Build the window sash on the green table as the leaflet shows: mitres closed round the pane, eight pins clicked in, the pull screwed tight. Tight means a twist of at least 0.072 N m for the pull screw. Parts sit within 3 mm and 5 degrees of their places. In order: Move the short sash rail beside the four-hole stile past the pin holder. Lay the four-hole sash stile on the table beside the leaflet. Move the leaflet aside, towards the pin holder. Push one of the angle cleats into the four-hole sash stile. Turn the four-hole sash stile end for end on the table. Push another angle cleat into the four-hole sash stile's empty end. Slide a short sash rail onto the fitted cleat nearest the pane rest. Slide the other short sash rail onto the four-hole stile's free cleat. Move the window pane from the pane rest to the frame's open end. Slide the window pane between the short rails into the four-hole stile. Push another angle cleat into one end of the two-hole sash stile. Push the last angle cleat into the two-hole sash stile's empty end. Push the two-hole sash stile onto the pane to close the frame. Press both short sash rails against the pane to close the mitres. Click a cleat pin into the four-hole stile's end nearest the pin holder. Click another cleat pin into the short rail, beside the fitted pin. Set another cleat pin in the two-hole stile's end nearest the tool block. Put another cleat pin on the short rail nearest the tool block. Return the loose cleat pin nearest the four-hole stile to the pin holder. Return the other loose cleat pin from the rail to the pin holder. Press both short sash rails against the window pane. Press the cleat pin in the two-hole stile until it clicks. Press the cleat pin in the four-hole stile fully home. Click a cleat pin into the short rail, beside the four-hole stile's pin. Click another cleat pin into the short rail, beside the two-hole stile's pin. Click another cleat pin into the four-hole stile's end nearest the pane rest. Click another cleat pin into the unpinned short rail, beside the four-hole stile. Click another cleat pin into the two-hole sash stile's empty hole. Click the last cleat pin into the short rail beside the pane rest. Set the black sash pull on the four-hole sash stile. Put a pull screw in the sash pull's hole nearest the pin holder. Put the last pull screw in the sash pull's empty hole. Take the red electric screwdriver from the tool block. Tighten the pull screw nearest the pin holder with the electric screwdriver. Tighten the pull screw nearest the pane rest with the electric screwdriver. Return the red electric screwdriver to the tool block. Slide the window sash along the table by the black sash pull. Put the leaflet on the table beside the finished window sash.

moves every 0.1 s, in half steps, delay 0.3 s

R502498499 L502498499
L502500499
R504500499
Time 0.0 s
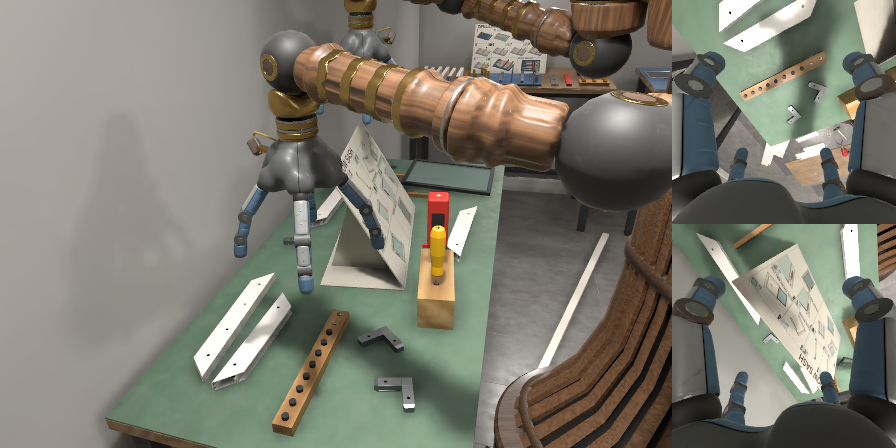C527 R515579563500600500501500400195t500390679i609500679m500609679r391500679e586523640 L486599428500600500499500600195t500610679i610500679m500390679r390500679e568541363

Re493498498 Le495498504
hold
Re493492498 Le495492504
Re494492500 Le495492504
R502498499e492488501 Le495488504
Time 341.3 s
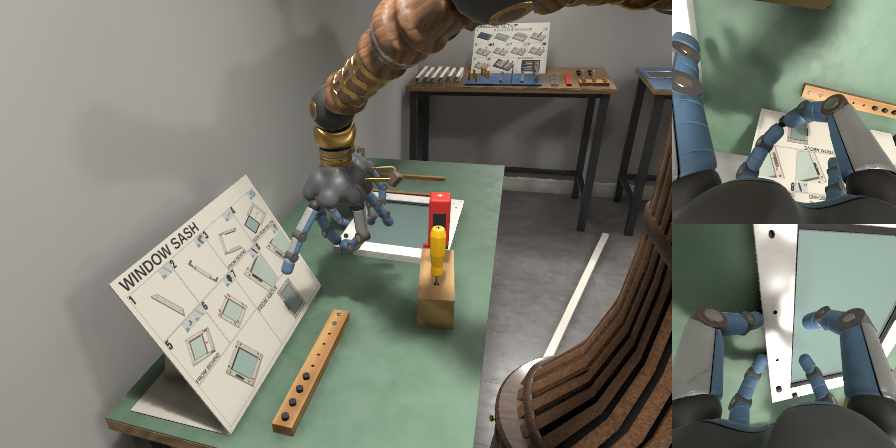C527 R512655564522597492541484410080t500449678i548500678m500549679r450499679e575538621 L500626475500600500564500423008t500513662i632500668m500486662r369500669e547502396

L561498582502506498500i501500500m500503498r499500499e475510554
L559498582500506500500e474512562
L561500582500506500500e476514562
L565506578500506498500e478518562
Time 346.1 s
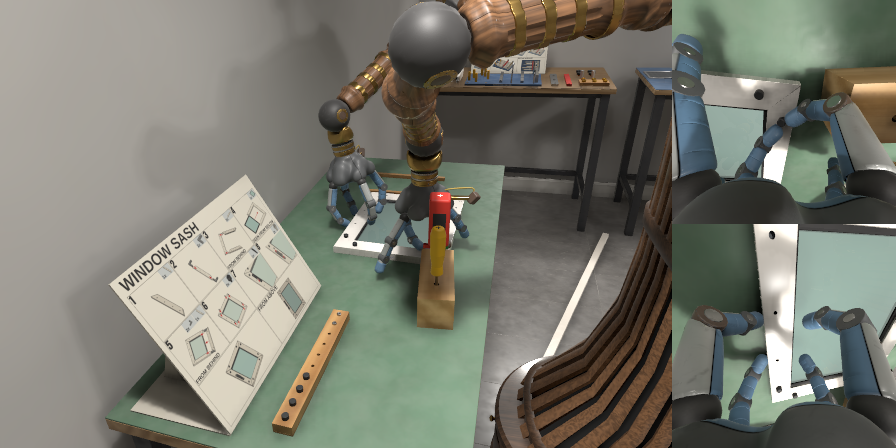C527 R512655564521597492541484410080t500449678i548500678m500549679r450499679e575538621 L546656512502600498553497415013t500516661i631500669m500484661r369500669e535525429

L504478502t500500501i505500496m500499501r494500496
Li510500493r490500493
L502498500t500500501i512500491r489500492
Li509500493m500499501r491500493
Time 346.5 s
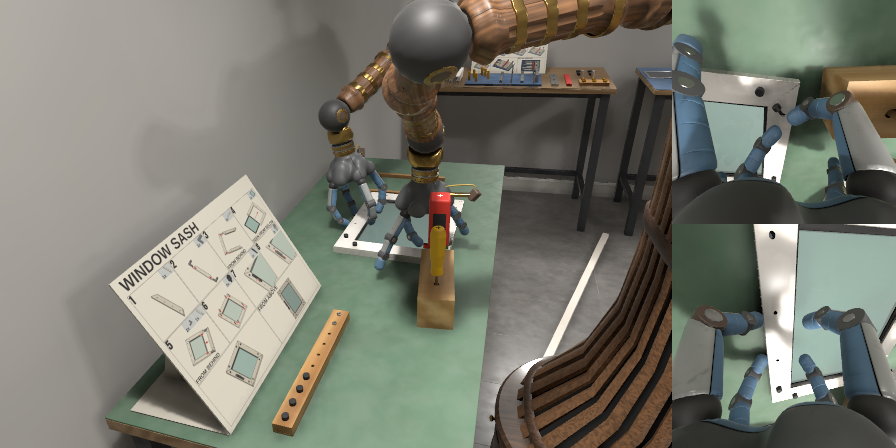C527 R512655564521597492541484410080t500449678i548500678m500549679r450499679e575538621 L546653512500600499553499415018t500519661i631500669m500482661r369500669e535523427

L504498500502502500500t500501501i505500495m500498501r494500495
L512500503502514500500i503500497
L522502507500526500500t500501500i502500498
L523508509500524500500i502500499
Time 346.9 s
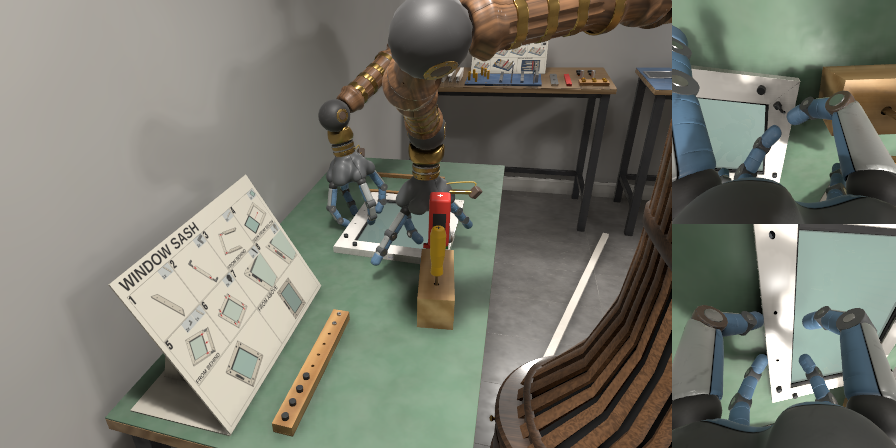C527 R512655564521597492541484410080t500449678i548500678m500549679r450499679e575538621 L546652512500600499553499415019t500519662i642500661m500481662r358500661e535522427

L516516507500516500500
L508520503500508502500
L502520500e499510510
L502514498e500510504
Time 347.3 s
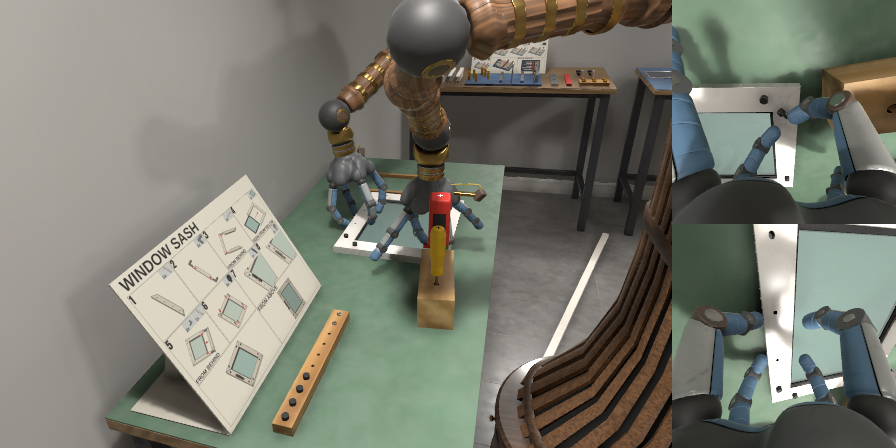C527 R512655564521597492541484410080t500449678i548500678m500549679r450499679e575538621 L550653513500600500541500409021t500520663i646500657m500480663r355500658e534522429

Le502508496
hold
Lt500502501
L502500496t500498501m500503500
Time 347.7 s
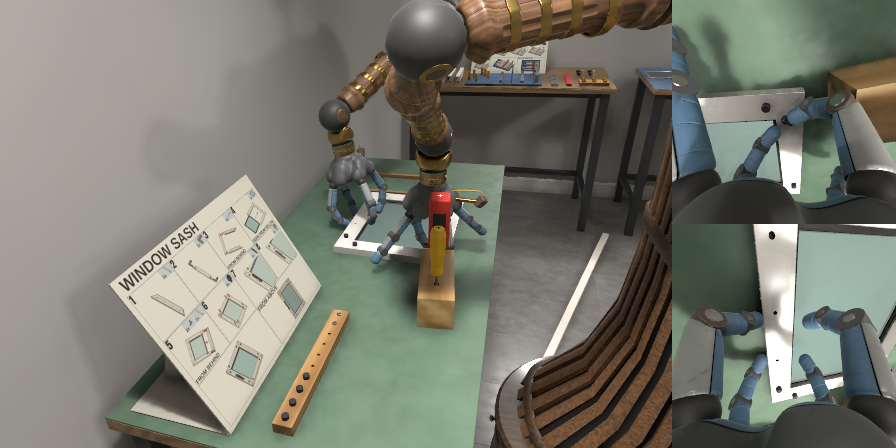C527 R512655564521597492541484410080t500449678i548500678m500549679r450499679e575538621 L551656514500600499537499407021t500520662i646500657m500480663r355500658e534524432

Lt500496501m500505500
Lt500495500m500505500
Lt500494500m500505500
Lt500494500m500505500
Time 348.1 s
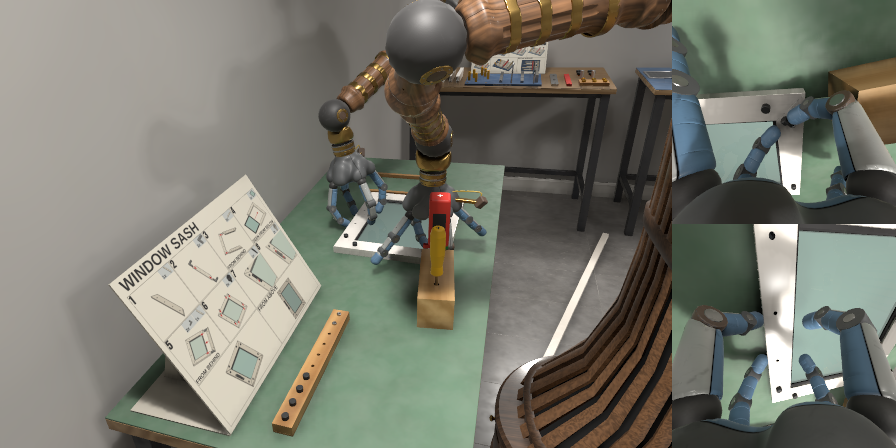C527 R512655564521597492541484410080t500449678i548500678m500549679r450499679e575538620 L551657514500600499538499407020t500520663i646500658m500480663r355500658e534525432

Lt500495500m500506500
Lt500499498m500502498
Lt500498496i497500502m500505495r502500502
Lt500497496i493500506r506500505
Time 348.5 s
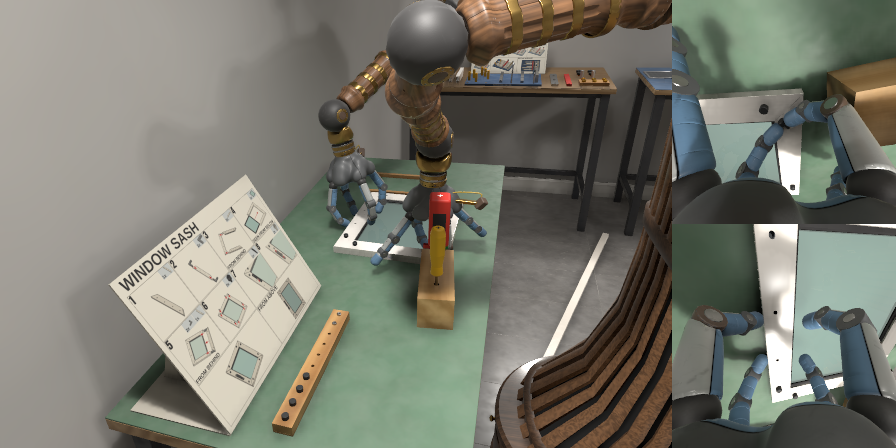C527 R512655564521597492541484410080t500449678i548500678m500549679r450499679e575538620 L550657513500600500537500407008t500513664i646500658m500485664r355500658e534525431

L500498498i492500506m500506496r509500507
L496496496t500496498i492500506m500505497r509500507
L494496496i492500506r508500506
L494496496502500500500i492500505r508500505
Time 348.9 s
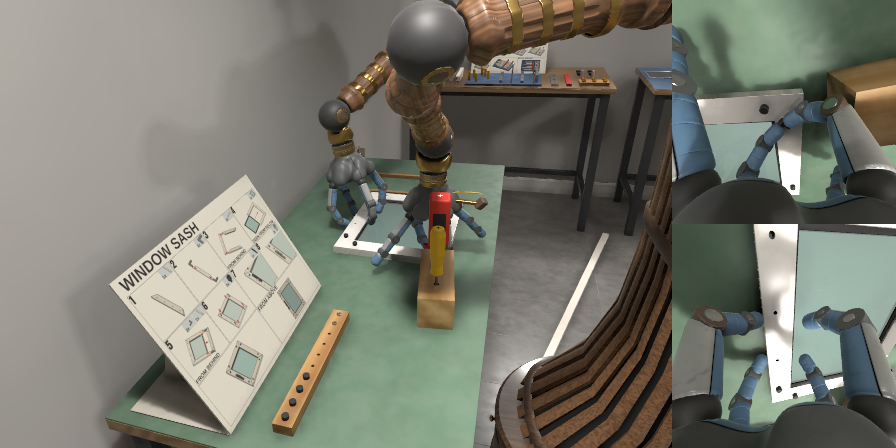C527 R512655564521597492541484410080t500449678i548500678m500549679r450499679e575538620 L550657513500600500537500407006t500513662i643500660m500487662r357500660e534525431

L494496494i492500505r507500505
L494496492i492500505r506500504
L494496492i492500505r506500503
L494496492i493500504r503500501
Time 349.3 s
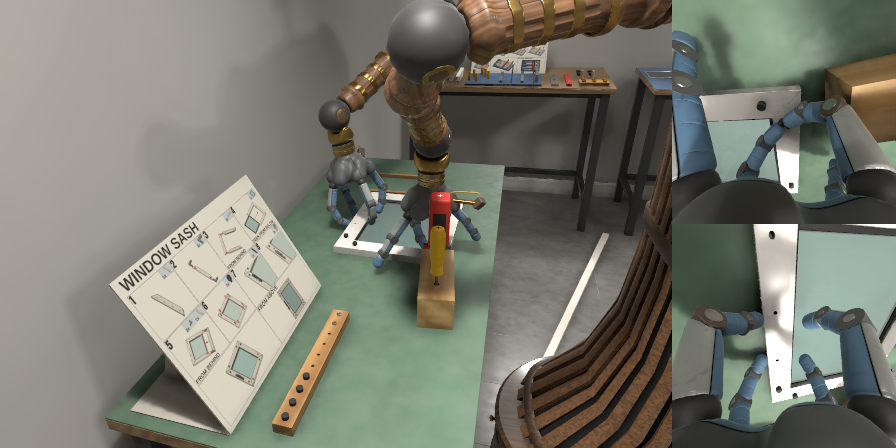C527 R512655564521597492541484410080t500449678i548500678m500549679r450499679e575538620 L549656513500600501538501407006t500512663i633500668m500487663r368500668e534524430

L496496494r502500501
L496496494r504500502
L498500494
L502504496
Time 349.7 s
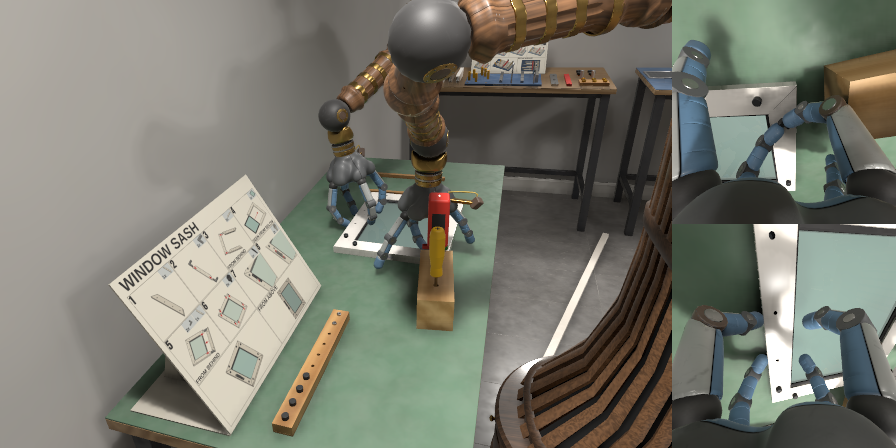C527 R512655564521597492541484410080t500449678i548500678m500549679r450499679e575538620 L547656512500600501538501407006t500512663i623500673m500487663r375500673e534523428

L502506496
hold
L500502496502502500500
L498500496
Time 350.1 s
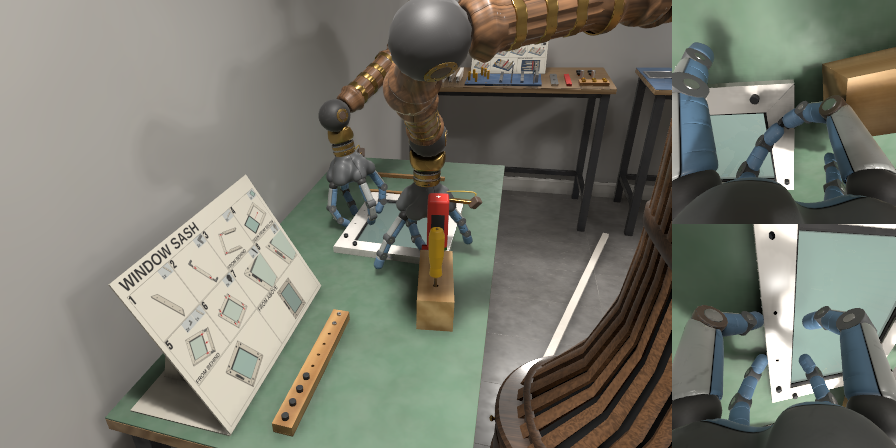C527 R512655564521597492541484410080t500449678i548500678m500549679r450499679e575538620 L547655512500600500538500407006t500512663i621500674m500487663r379500674e534523428

hold
L500504498
L502504498
L504504496
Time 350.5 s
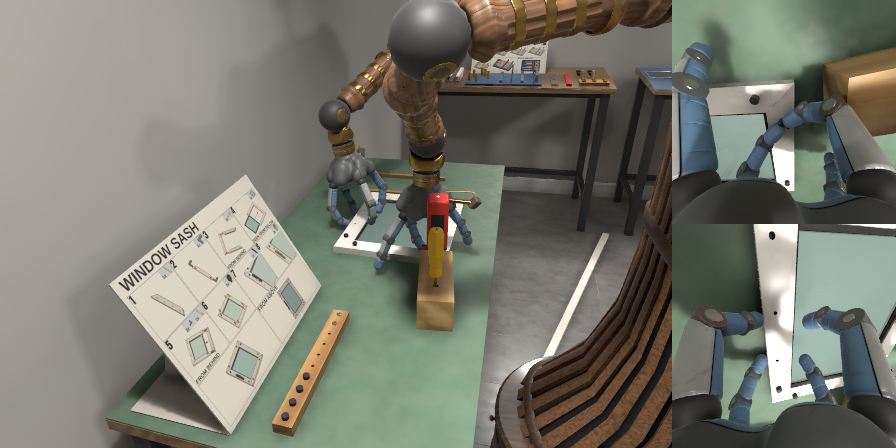C527 R512655564521597492541483410080t500449678i548500678m500549679r450499679e575538620 L546656512500600500538500407006t500512663i621500674m500487663r379500675e534523429

L504504496
hold
hold
hold
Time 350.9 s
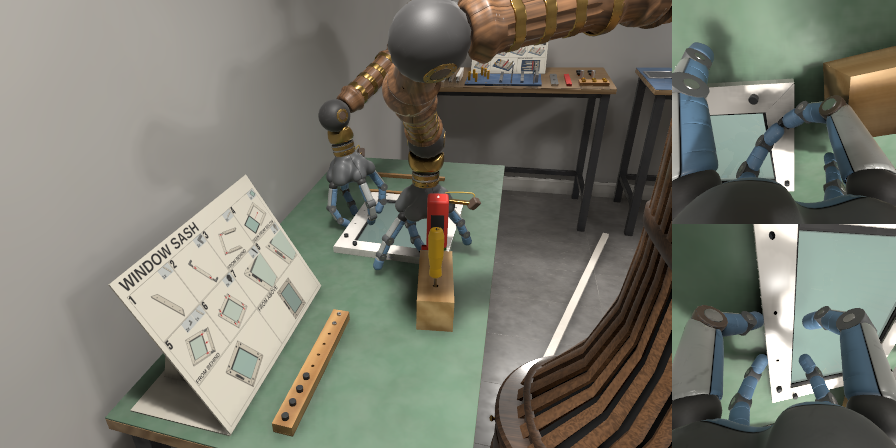C527 R512655564521597492541484410080t500449678i548500678m500549679r450499679e575538620 L546656512500600500538500407005t500511663i621500674m500486663r379500675e534523429

hold
hold
Lt500499499m500503498
Lt500499500m500501500
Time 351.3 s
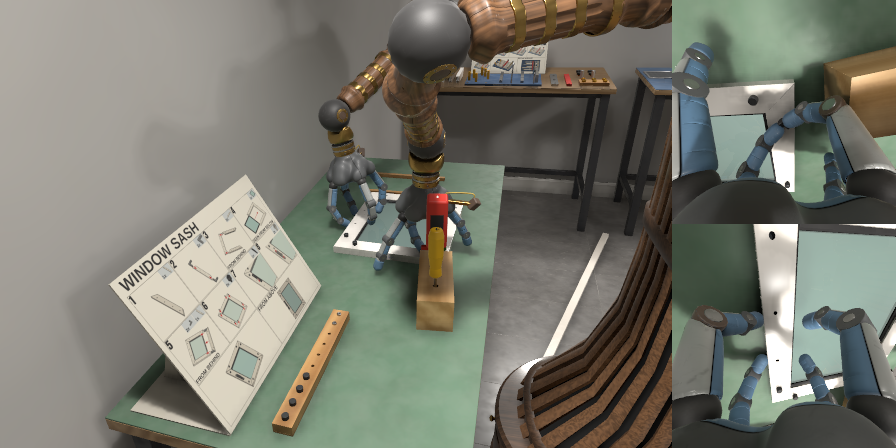C527 R512655564521597492541484410080t500449678i548500678m500549679r450499679e575538620 L546656512500600500538500407005t500511663i621500674m500486663r379500675e534524429

Lt500501500m500499500
Lt500502500m500499500
Lt500503499m500498499
Lt500504500m500497499
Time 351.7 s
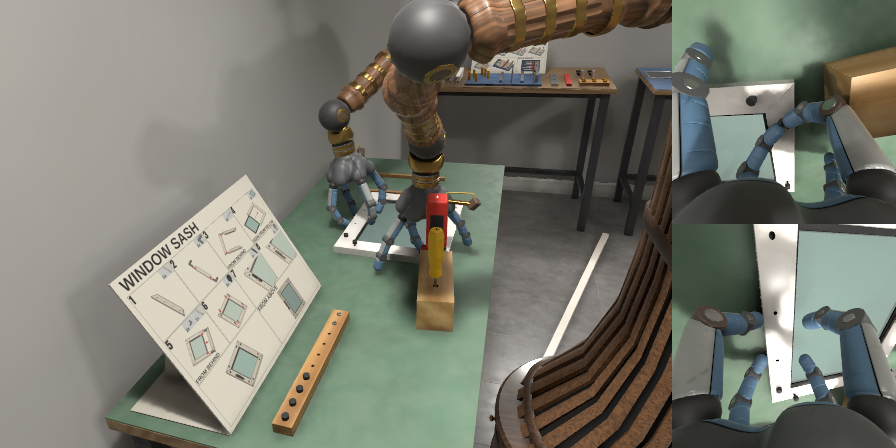C527 R512655564521597492541484410080t500449678i548500678m500549679r450499679e575538620 L546656512500600500538500407006t500512663i621500674m500486663r379500675e534524429

Lt500508500i510500494m500494499r490500494
Lt500509501i516500490m500496500r484500490
Lt500508500i518500488m500498500r484500490
Li513500490r487500491
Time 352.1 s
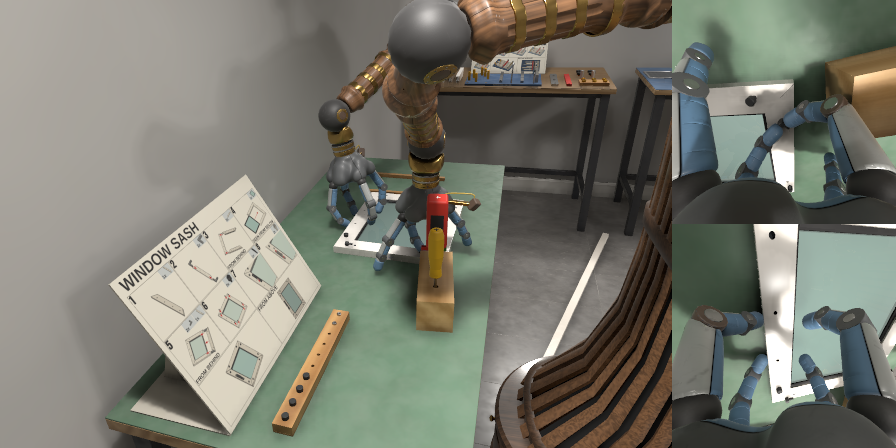C527 R512655564521597492541484410080t500449678i548500678m500549679r450499679e575538620 L546657511500600500537500407011t500514662i621500674m500483663r379500675e535524428

L504490496i509500493r490500492e498488500
L504472496t500502501i506500495r493500494
L502470498t500501501i504500497r495500496
L502484500t500498501
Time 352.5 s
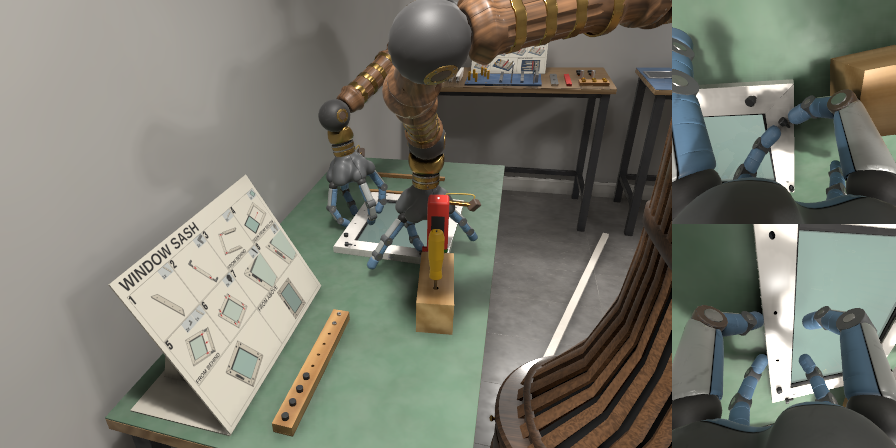C527 R512655564521597492541484410080t500449678i548500678m500549679r450499679e575538621 L546657511500600501537501407023t500522662i639500663m500480663r362500664e535524428

Lt500497500
Lt500497500
hold
hold
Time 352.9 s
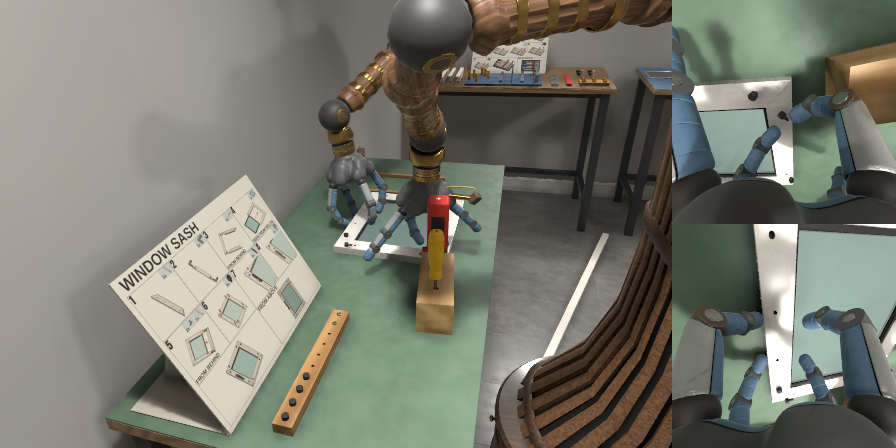C527 R512655564521597492541484410080t500449678i548500678m500549679r450499679e575538621 L546652511500600501537501407024t500523663i646500658m500480663r354500657e534520427

hold
hold
hold
hold
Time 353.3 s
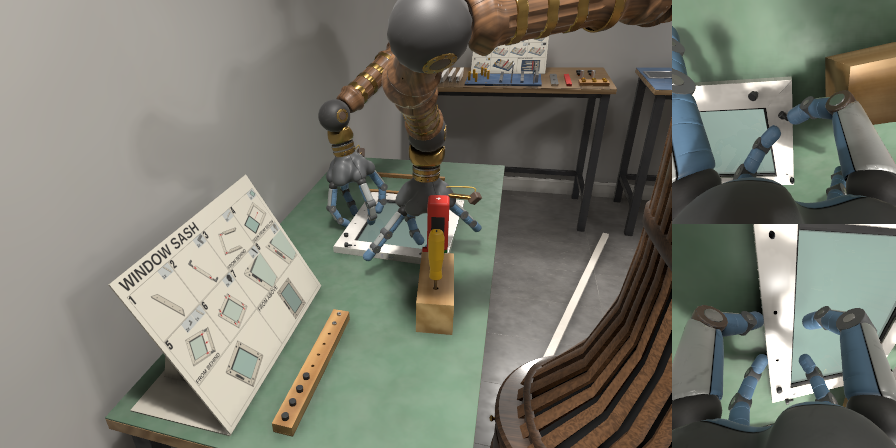C527 R512655564521597492541484410080t500449678i548500678m500549679r450499679e575538621 L546652511500600501537501407021t500520663i646500658m500480663r354500658e534520427

hold
hold
hold
hold
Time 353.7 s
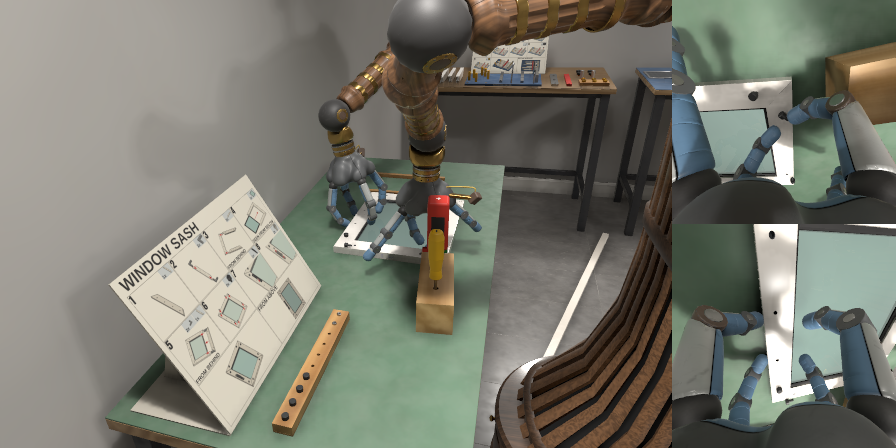C527 R512655564521597492541484410080t500449678i548500678m500549679r450499679e575538621 L546652511500600501537501407021t500520663i646500658m500480663r354500658e534520427

hold
hold
L504498500500484500500t500501500
L504498500500464500500
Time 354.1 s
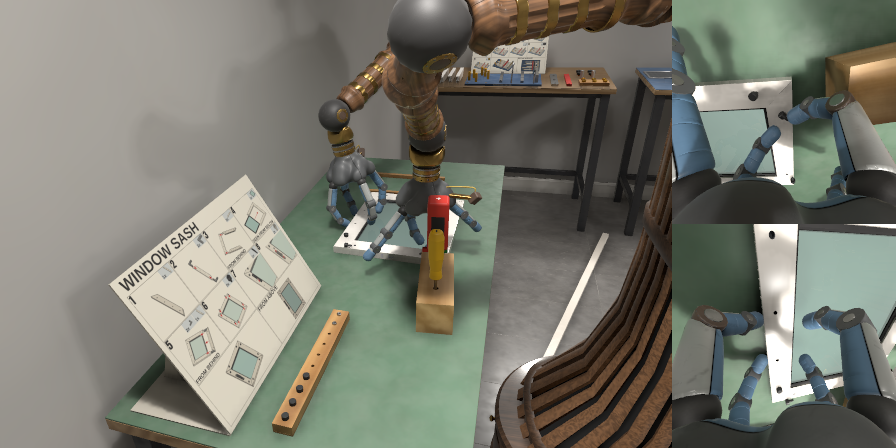C527 R512655564521597492541484410080t500449678i548500678m500549679r450499679e575538621 L546652511500600501537501407021t500520663i646500658m500480663r354500658e534520427

L504496500500446500500e507526482
L504496500500432500500e507526484
L504496500500426500500
L504498500500426498500
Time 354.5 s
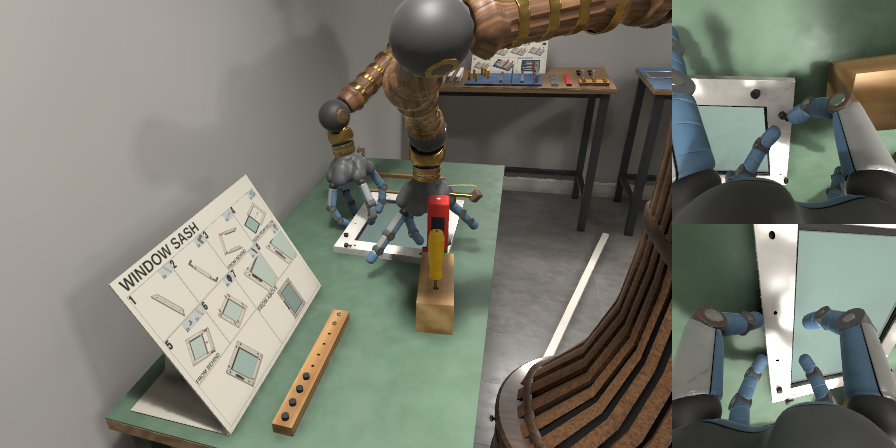C527 R512655564521597492541484410080t500449678i548500678m500549679r450499679e575538621 L547652511500600501549501413021t500521663i646500658m500480663r354500658e535522426

L504498500500424500500e513540479
L504496500500424500500
L504496502500426500500e513536485
L506498500498424500500r501504501
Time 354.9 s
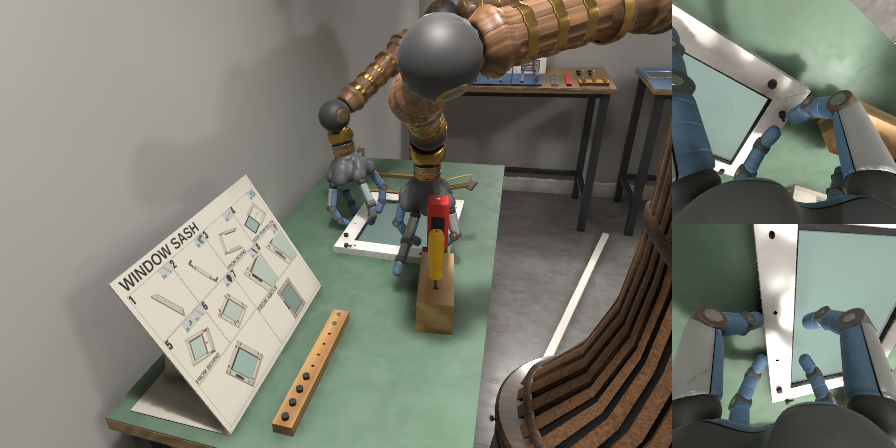C527 R512655564521597492541484410080t500449678i548500678m500549679r450499679e575538621 L547651511501600501588500452022t500521663i646500658m500480663r354500658e537529420

L508498497498422500500e515540485
L508496499500420500500r501505500e519546483
L506496500500420500500r497505497e519544485
L506498500498422500500r497504497
